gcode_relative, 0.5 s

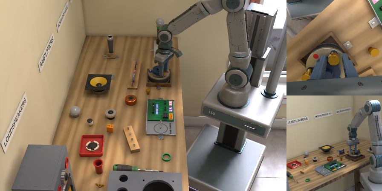R 158 -360 85, 0 -1 -100, 100 -8 0, 33. Base. Camera 1470 294 1153, -66 -39 -64, -51 86 0

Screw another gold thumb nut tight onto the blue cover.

G91 G1 X0.2 Y0.1 Z0.3 A0.5 B0.7 C57.4 S33.0
